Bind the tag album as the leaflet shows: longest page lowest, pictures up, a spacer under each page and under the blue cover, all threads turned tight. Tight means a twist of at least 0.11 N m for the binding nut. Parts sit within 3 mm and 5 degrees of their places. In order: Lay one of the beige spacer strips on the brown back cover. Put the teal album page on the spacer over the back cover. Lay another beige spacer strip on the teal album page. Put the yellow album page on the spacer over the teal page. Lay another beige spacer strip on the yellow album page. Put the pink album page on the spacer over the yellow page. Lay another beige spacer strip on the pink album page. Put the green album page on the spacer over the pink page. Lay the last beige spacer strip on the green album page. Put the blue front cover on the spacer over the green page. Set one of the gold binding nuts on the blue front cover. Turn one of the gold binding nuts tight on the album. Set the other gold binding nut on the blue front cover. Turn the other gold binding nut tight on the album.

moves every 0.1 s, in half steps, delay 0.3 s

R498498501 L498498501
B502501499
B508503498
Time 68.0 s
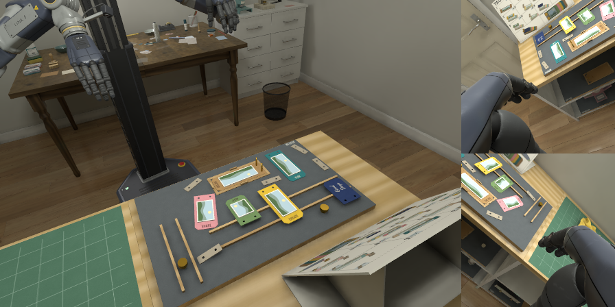C538 R409571423500600500555500417096t515488623i521606624m504606625r487607622l472604602e325554430 L488556506500600500445500583096t515512623i521394624m504394625r487393622l472396602e493557582

B517505497
R503502498 L503502498 B526508495
B534511493
B540513491
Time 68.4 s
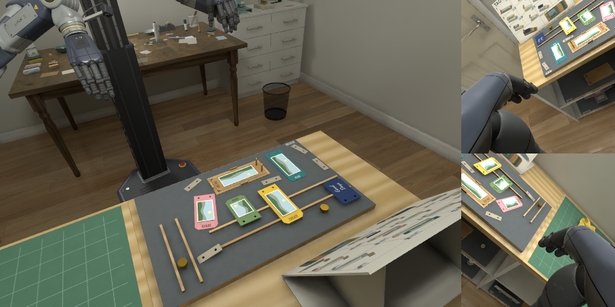C538 R410571423500600500555500416096t515488623i521606624m504606625r487607622l472604602e326554430 L489555505500600500445500583096t515512623i521394624m504394625r487393622l472396602e495557581

B546514490
B551516489
B554517488
B556517487
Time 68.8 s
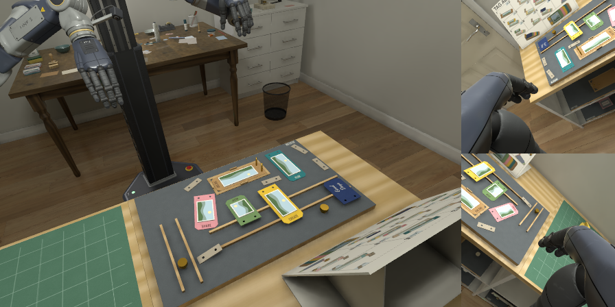C538 R421571410500600500553500415096t515488623i521606624m504606625r487607622l472604602e335554421 L502556491500600500447500585096t515512623i521394624m504394625r487393622l472396602e507557569

B558518487
B558518487
B556518488
B553517489
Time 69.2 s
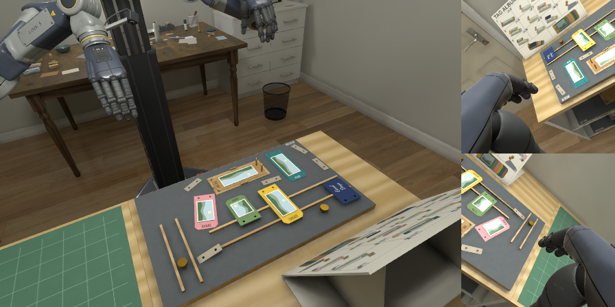C538 R435571393500600500550500413096t515488623i521606624m504606625r487607622l472604602e350554407 L520556470500600500450500587096t515512623i521394624m504394625r487393622l472396602e527557549

B549515489
B544513490
B538512492
B531510493
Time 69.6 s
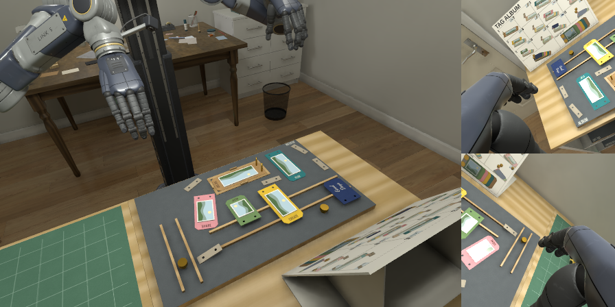C538 R450572374499600500547500411096t515488623i521606624m504606625r487607622l472604602e365554392 L537556448500600500453500588096t515512623i521394624m504394625r487393622l472396602e547557527

B523507495
B514505497
B506502499
hold
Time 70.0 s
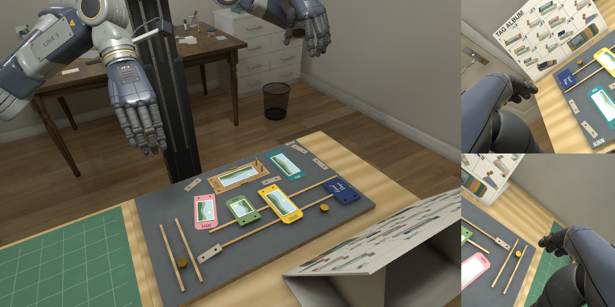C538 R458572363499600500544500410096t515488623i521606624m504606625r487607622l472604602e374554381 L546556435500600500455500590096t515512623i521394624m504394625r487393622l472396602e560557511

hold
hold
hold
hold
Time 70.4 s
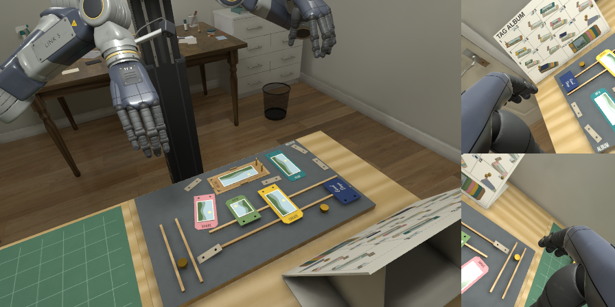C538 R459571361500600500544500410096t515488623i521606624m504606625r487607622l472604602e377554378 L548556433500600500456500590096t515512623i521394624m504394625r487393622l472396602e563557507

hold
hold
hold
R497502502 L497502502
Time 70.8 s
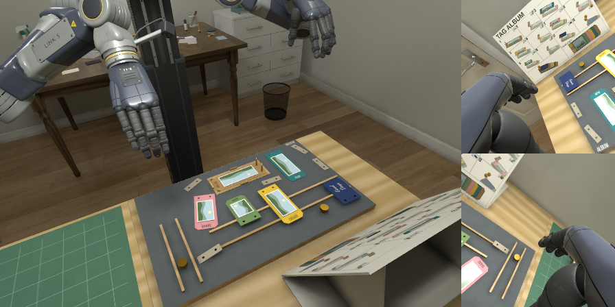C538 R460572360499600500544500410096t515488623i521606624m504606625r487607622l472604602e377554378 L549556432500600500456500590096t515512623i521394624m504394625r487393622l472396602e563557507

R498512501e500512500 L498512501e501512497
R500526500e502528499 L500526500e501526497
R500540500e502540499 L498538501e500540500
R498548501e499546503 L498548501e495548503
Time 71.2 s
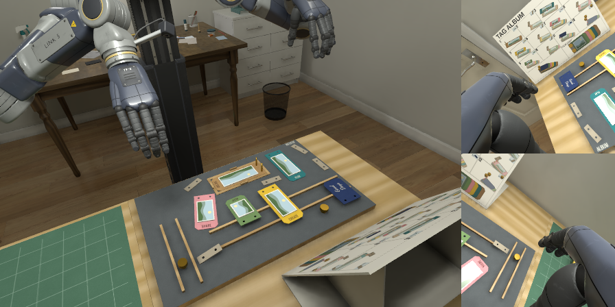C538 R459572360500600500544500410096t515488623i521606624m504606625r487607622l472604602e377554379 L548556432500600500456500590096t515512623i521394624m504394625r487393622l472396602e563557507

R497548502e498546504 L498548501e495548503
R498542504e498542501 L497542502e498542501
R499538503e502540499 L498538504e502538499
R498540501e502540499 L499540503e502540499
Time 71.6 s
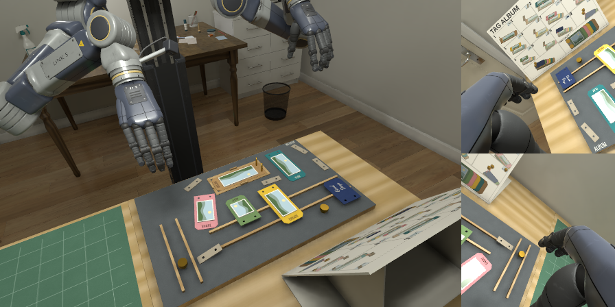C538 R459582360500600500544500410096t515488623i521606624m504606625r487607622l472604602e377562379 L549566432500600500456500590096t515512623i521394624m504394625r487393622l472396602e562565508

R498542501e500542500 L498542501e501542497
R498540501e500542500 L498540501e501542497
R498538501e502540499 L498538501e501540497
R498536501e502540499 L498536501e501538497
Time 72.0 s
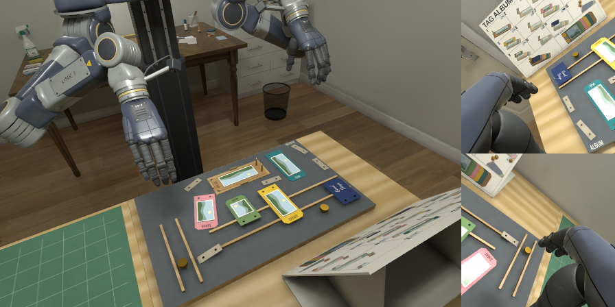C538 R459591360500600500544500410096t515488623i521606624m504606625r487607622l472604602e376571379 L548575432500600500456500590096t515512623i521394624m504394625r487393622l472396602e562575508

R499530503e502534496 L499530503e504532495
R499518503e503524494 L499518503e508520493
hold
R498500501
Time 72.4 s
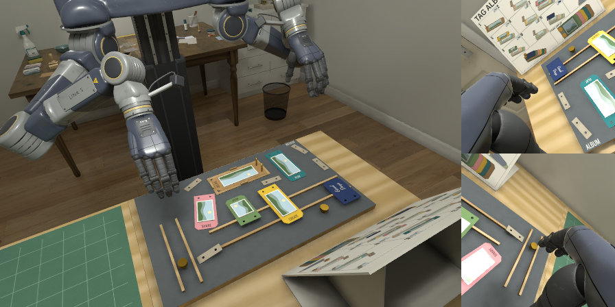C538 R459598360500600500544500410096t515488623i521606624m504606625r487607622l472604602e376580379 L548583432500600500456500590096t515512623i521394624m504394625r487393622l472396602e562584508

hold
hold
hold
hold
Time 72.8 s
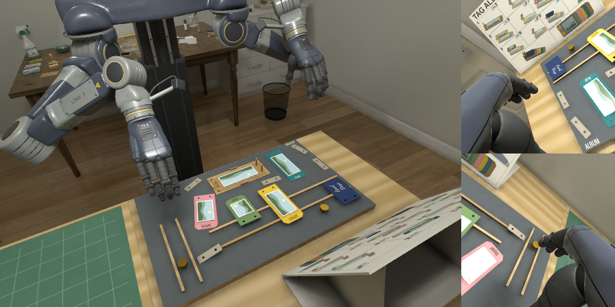C538 R459601360500600500544500410096t515488623i521606624m504606625r487607622l472604602e377583378 L548585432500600500456500590096t515512623i521394624m504394625r487393622l472396602e563586507

Li498500500m500512501r500507501l500501500
Li496500500m500543488r500533498l502518507
Li495500500m501558464r502561474l505549500
Lm502542455r502553453l507562474
Li498500500m502518467r504528453l505542454
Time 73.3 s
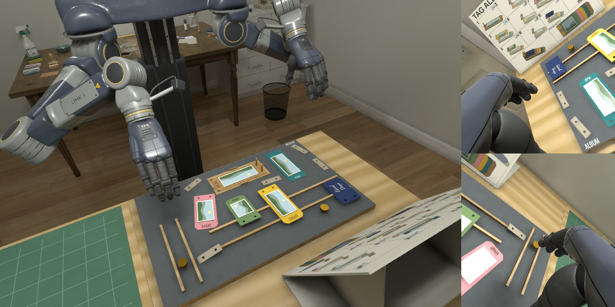C538 R459601360500600500544500410096t515488623i521606624m504606625r487607622l472604602e377583378 L548585432500600500456500590096t515512623i520394624m504402626r487398622l472397603e563586507

Lm501504486r502506474l503513462
Lm500502493r500501492l501500483
Lr500500495l501500494
L492496498492502502500t500493501i500507501m500500497l500500496e494504510
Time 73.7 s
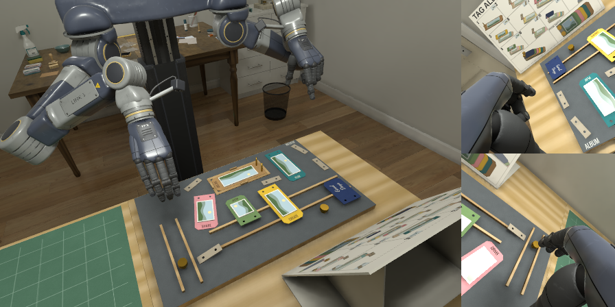C538 R459601360500600500544500410096t515488623i521606624m504606625r487607622l472604602e377583378 L548585432500600500456500590072t515512623i516395624m506455580r490460574l478462571e563586507

L480488493477504508500t500488501i500511501r500500497e481516532
L470486492465508515500t500487501i500513501e463532551
L469486490458510519500t500488500i500514500e440562548
L471486489454510520500t500487500i500514500e418592526
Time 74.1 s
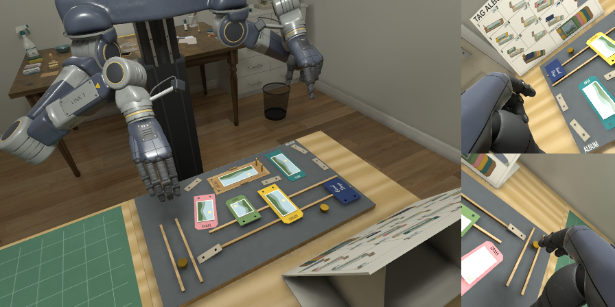C538 R459601360500600500544500410096t515488623i521606624m504606625r487607622l472604602e377583378 L547585431499600496457503590065t515508624i515400625m506456575r490460567l479461560e563587508

L472486491451510519500t500496500i500503500e401594520
L472488491452510521500t501483499i501515499m500500498r500500498l500500499e391588514
L472488488454510520500t500496500i500503500m500501500r500499500l501500500
L470488487454510517500t499497500m500500501
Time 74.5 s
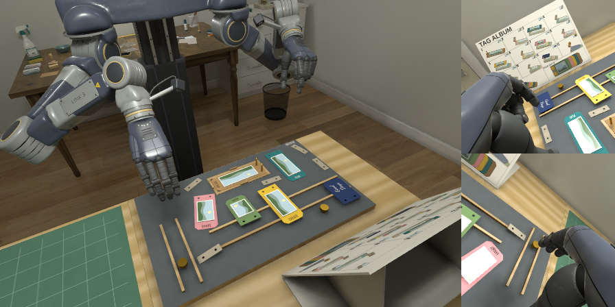C538 R459601361500600500544500410096t515488623i521606624m504606625r487607622l472604602e377583378 L541582428485594469461523589043t515494624i515416625m506456574r490460566l479461559e550599517

L470488487461508516500t499503500m500500501r500500501l500500501
L475490489472506511500
L488494495485504506500
hold
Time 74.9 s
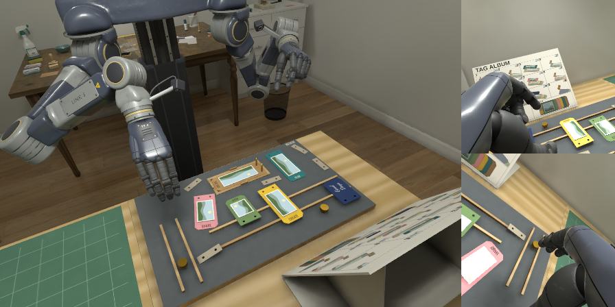C538 R459601360500600500544500410096t515488623i521606624m504606625r487607622l472604602e377583378 L534578424468572438462550578032t515485624i516421625m506457574r490459566l479461559e525619515

R499498503
L499500503
hold
hold
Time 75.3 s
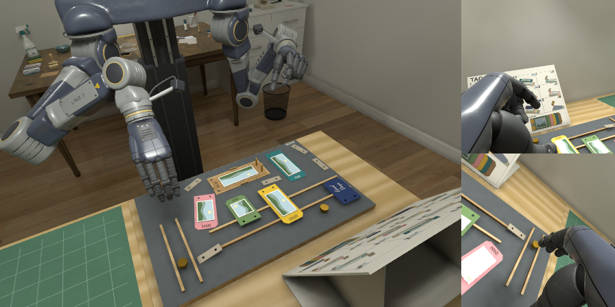C538 R459601360500600500544500410096t515488623i521606624m504606625r487607622l472604602e377583378 L531577422464564432462556573033t515486624i515420625m506456575r490460566l478461560e513624508

L498500504
hold
hold
L498498501
hold
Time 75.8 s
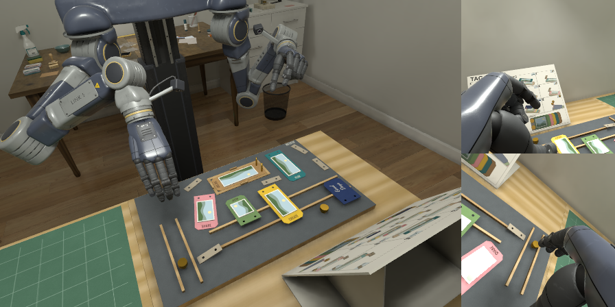C538 R459601360500600500544500410096t515488623i521606624m504606625r487607622l472604602e377583378 L531577422464564432461556573033t515486624i515420625m506456575r490460566l478461560e513624508

hold
L499500503
L499502503
L497504502501500502500
L496506500500500504500
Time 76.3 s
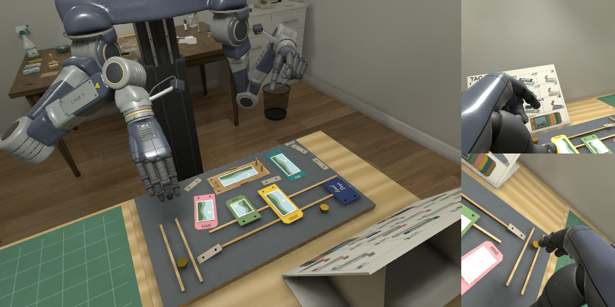C538 R459601360500600500544500410096t515488623i521606624m504606625r487607622l472604602e377583378 L531577422464564432461556573033t515486624i515420625m506456575r490460566l478461560e513624508

L496508500501500506500e487502498
L495510499502500508500e488500503
L493510500502498511500e484502500
L492510498502500511500e481504495
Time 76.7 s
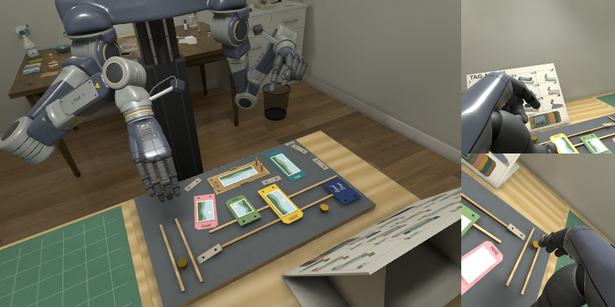C538 R459601360500600500544500410096t515488623i521606624m504606625r487607622l472604602e377583378 L531578422463564432461555573033t515486624i515420625m506456575r490460566l478461560e511625507

L491512496502500511500e480504493
L488512495501500513500e477506492
L488512495499500514500e476506491
L486510492499502514500e476504486
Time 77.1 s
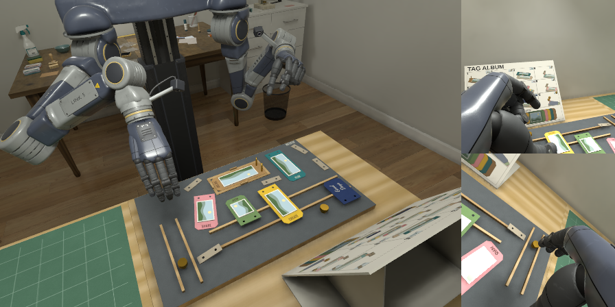C538 R459601360500600500544500410096t515488623i521606624m504606625r487607622l472604602e377583378 L530580422459562433457552574033t515486624i515420625m506456575r490460566l478461560e508626507

L485506490499502514500e476504482
L484504488499502514500e476504479
L484500488497502515500e477504476
L483496487496502514500e477504472
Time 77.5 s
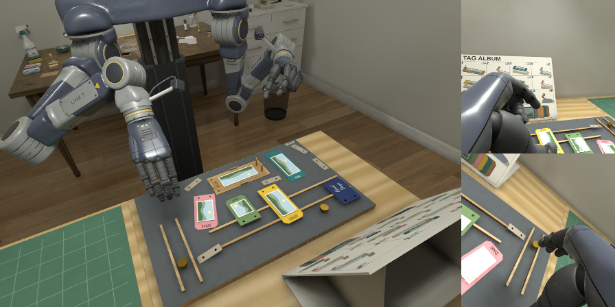C538 R459601360500600500544500410096t515488623i521606624m504606625r487607622l472604602e377583378 L527582420452557433452546574033t515486624i515420625m506456574r490460566l478461560e502627504

L484492484495502512500e479504468
L483488482493504511500e484504463
L484482479492504509500e488504459
L485476478492504507500e495502455
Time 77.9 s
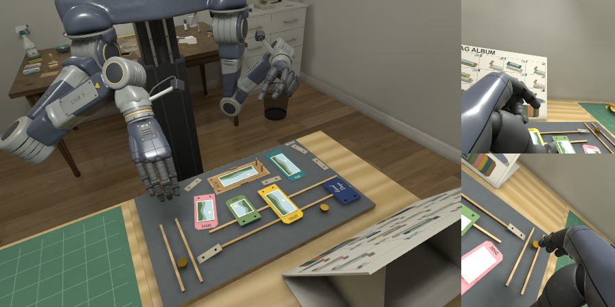C538 R459601360500600500544500410096t515488623i521606624m504606625r487607622l472604602e377583378 L523582416445550433448542574033t515486624i515420625m506456574r490460566l478461560e496628498

L488472479491504505500e501500453
L488470479492506502500e505498453
L491466480493506500500e513498454
L494464481492504498500e521496456
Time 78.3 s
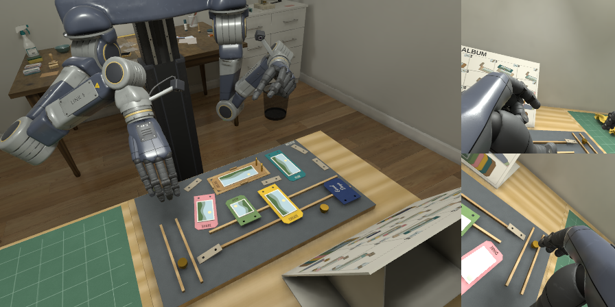C538 R459601360500600500544500410096t515488623i521606624m504606625r487607622l472604602e377583378 L519578411440542432447542573033t515486624i515420625m506456575r490460566l478461560e494629490

L495464482493504495500e526498457
L495464484495504491500e534494459
L496466486496502489500e542492464
L497470488498502485500e547492469
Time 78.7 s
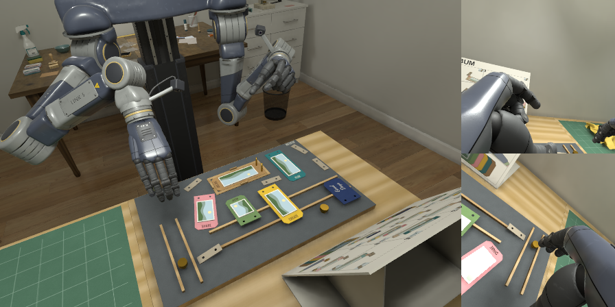C538 R459601360500600500544500410096t515488623i521606624m504606625r487607622l472604602e377583378 L517572407437538432449546573033t515486624i515420625m506456574r490460566l478461560e497628480

L497474488502502483500e552488475
L500478488503500482500e557486483
L504486491505500481500e560486491
L505494493508498477500e563484496
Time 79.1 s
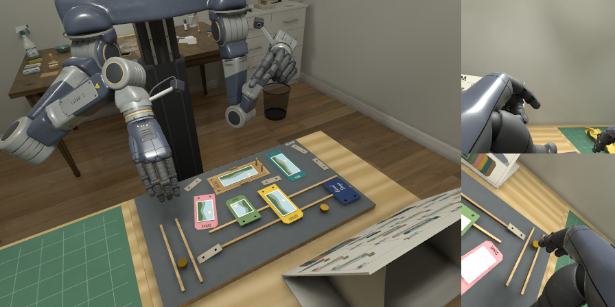C538 R459601360500600500544500410096t515488623i521606624m504606625r487607622l472604602e377583378 L516564403438541433456552573033t515486624i515420625m506456575r490460566l478461560e505627472

L508500493510496478500e565482504
L511508496513496479500e566480511
L515516498517496477500e564478519
L519524501519494477500e562476527
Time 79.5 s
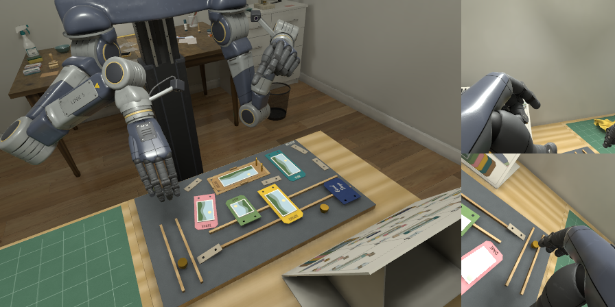C538 R459601360500600500544500410096t515488623i521606624m504606625r487607622l472604602e377583378 L517561400444551435463555575033t515486624i515420625m506456574r490460566l478461560e519623469

L523530503521492476500e558476533
L526536506522490478500e556474537
L529542511524490482500e552474542
L531546514526488481500e547474547
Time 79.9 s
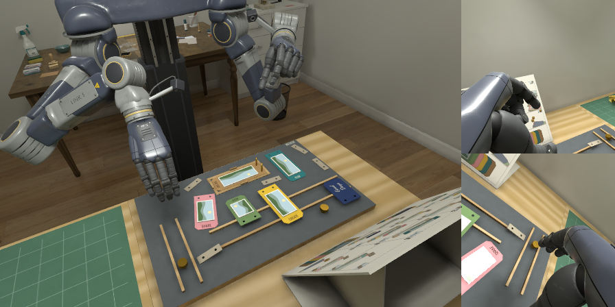C538 R459601360500600500544500410096t515488623i521606624m504606625r487607622l472604602e377583378 L521566399458569441470551581033t515486624i515420625m506456574r490460566l478461560e533618473

L535548517527488482500e541472548
L536550523526488485500e536472551
L537552527527488487500e532472551
L536550530525488488500e529472550
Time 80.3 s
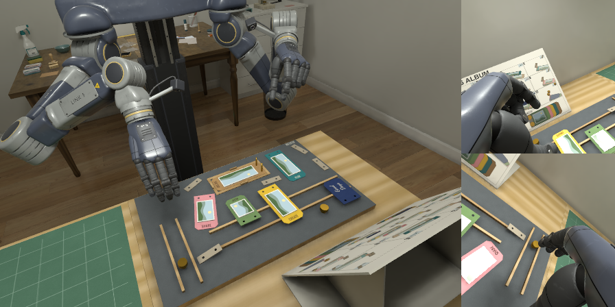C538 R459601360500600500544500410096t515488623i521606624m504606625r487607622l472604602e377583378 L529576401475584452471540587033t515486624i515420625m506456574r490460566l478461560e544613482

L537550532524488489500e522472550
L533548534525488491500e517474546
L530544536523490492500e515474542
L527540535521490493500e511476540
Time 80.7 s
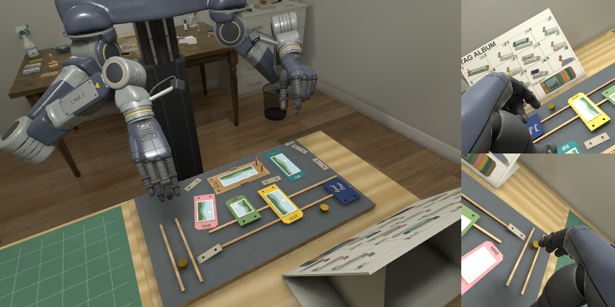C538 R459601360500600500544500410096t515488623i521606624m504606625r487607622l472604602e377583378 L537588407488594468466526590033t515486624i515420625m506456574r490460566l478461560e551607494

L526536533519490494500e509478536
L523534533518492495500e505480532
L519530533514492496500e503482529
L514524529512492497500e504486523
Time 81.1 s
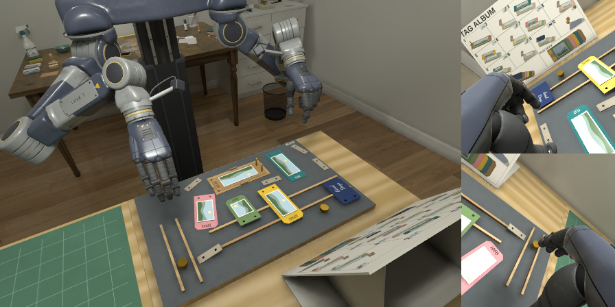C538 R459601360500600500544500410096t515488623i521606624m504606625r487607622l472604602e377583378 L545598415496599484460513591033t515486624i515420625m506456574r490460566l478461560e554602504

L511518524511494498500e505488516
L508512518509496499500e502490511
L505508513506498499500e502494508
L501504506e502496503
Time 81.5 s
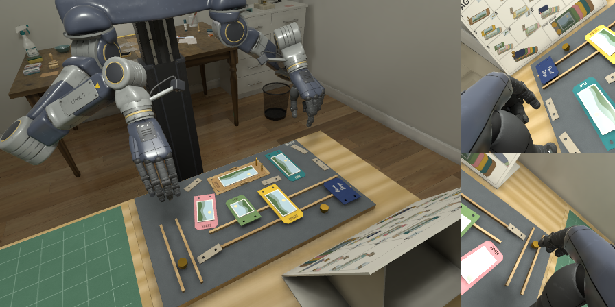C538 R459601360500600500544500410096t515488623i521606624m504606625r487607622l472604602e377583378 L550605422499600495454504589033t515486624i515420625m506456574r490460566l478461560e554598511

hold
hold
hold
L498520501500492500500
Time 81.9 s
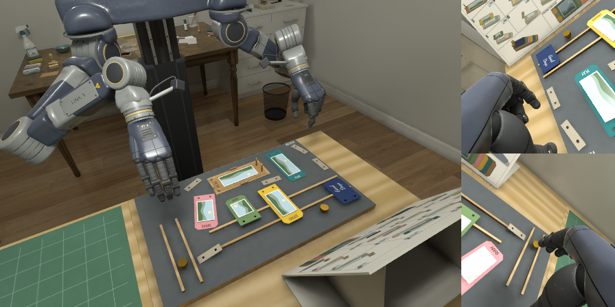C538 R459601360500600500544500410096t515488623i521606624m504606625r487607622l472604602e377583378 L551607425500600500452500588033t515486624i515420625m506456574r490460566l478461560e554597513

L499542503500484500500
L499560503500478500500
L499568503500472500500
L498558501499478498500e466528508
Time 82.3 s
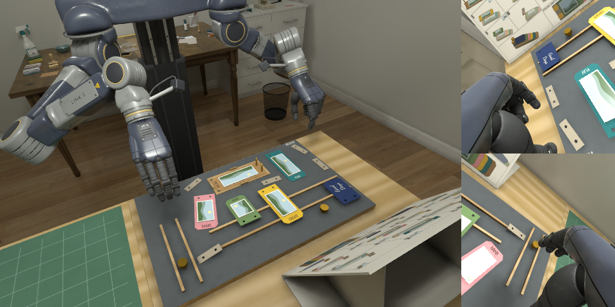C538 R459601360500600500544500410096t515488623i521606624m504606625r487607622l472604602e377583378 L551611425500600500449500586033t515486624i515420625m506456574r490460566l478461560e553598513

L498542501499490498500
L498522501
hold
hold
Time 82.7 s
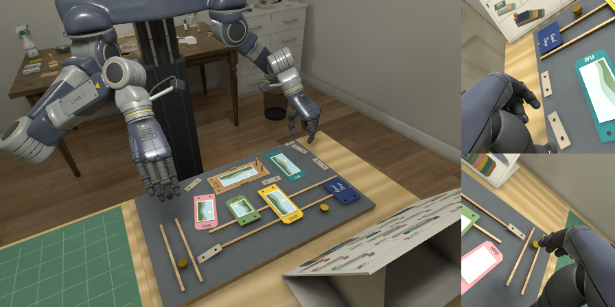C538 R459601360500600500544500410096t515488623i521606624m504606625r487607622l472604602e377583378 L551624425500600500436500577033t515486624i515420625m506456574r490460566l478461560e545606515

hold
L498508501
L498520501
L500524500500498500500
L498522501
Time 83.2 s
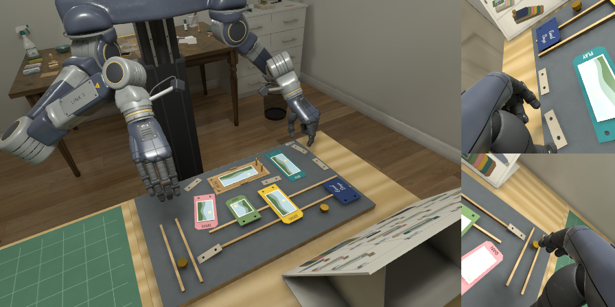C538 R459601360500600500544500410096t515488623i521606624m504606625r487607622l472604602e377583378 L551626425500600500435500576033t515486624i515420625m506456574r490460566l478461560e543607516

L498516501
L498512501
L498510501
L501506502
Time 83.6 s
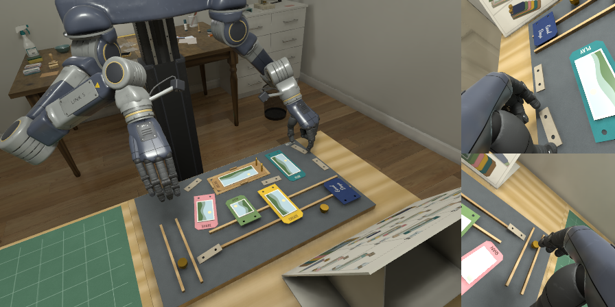C538 R459601360500600500544500410096t515488623i521606624m504606625r487607622l472604602e377583378 L551630424500600500435500576033t515486624i515420625m506456574r490460566l478461560e540608518

hold
hold
hold
L498500501t500494500i499505500
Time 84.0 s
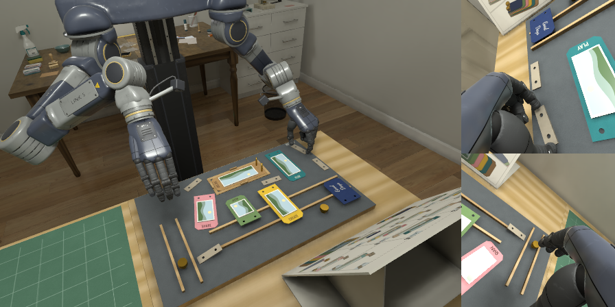C538 R459601360500600500544500410096t515488623i521606624m504606625r487607622l472604602e377583378 L551633424500600500435500576033t515486624i515420625m506456574r490460566l478461560e539609518

L498502501
Li499500500
Lt500495500i500499500
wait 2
Lt501495500
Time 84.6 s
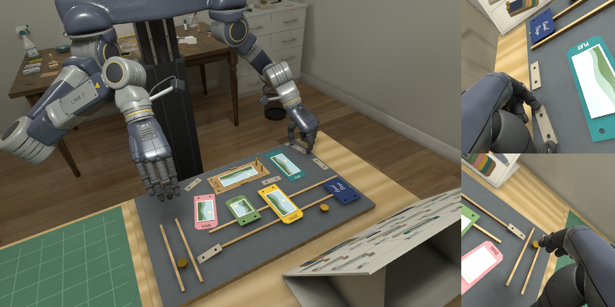C538 R459601360500600500544500410096t515488623i521606624m504606625r487607622l472604602e377583378 L551633424500600500435500576030t514484624i514422625m506457574r490460566l478461560e539609518

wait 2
Lt501495500
hold
Lt501495500
Lt501494499
Lt501496499i501503500
Lt501492498i501508499m500500498r500500498l500500498
Lt501489498i501512499m500500497r500500497l501500497
Lt501488498i501511499m500500497r500500497
Lm500500497r500500497l501499497
Lm500500497r500500497
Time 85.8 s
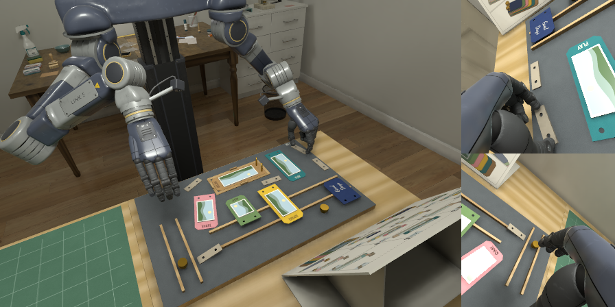C538 R459601360500600500544500410096t515488623i521606624m504606625r487607622l472604602e377583378 L551633424500600500435500576026t515480624i515422625m506456574r490460566l478461559e539609518

Lm500500497r500500497l500500498
Lm500500497r500500497l500500498
L498500501
L498488501m500500497r500499497l500499498
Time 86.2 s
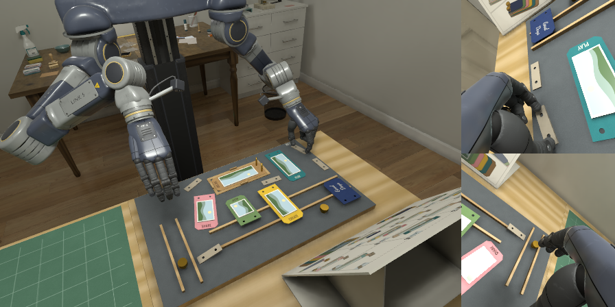C538 R459601360500600500544500410096t515488623i521606624m504606625r487607622l472604602e377583378 L551633424500600500435500576024t515480624i515425625m506456570r490460562l479460556e539609518

L495470499
L483450491500504500500m500500497l500499498
L466442480500510500500m500499498r499499499
L441454465500514500500e545490430
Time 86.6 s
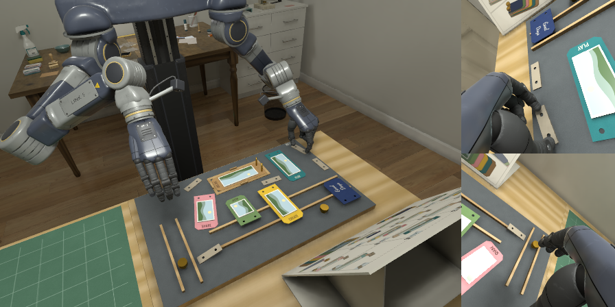C538 R459601360500600500544500410096t515488623i521606624m504606625r487607622l472604602e377583378 L551632424500600500435500576024t515479624i515424625m506456566r490460559l479460553e540609518

L419474452500518500500e541492414
L411490445500520500500m500499499r500499499l500499499e528496408
L411498445500520500500e515498406
L416502449500518500500e506500411
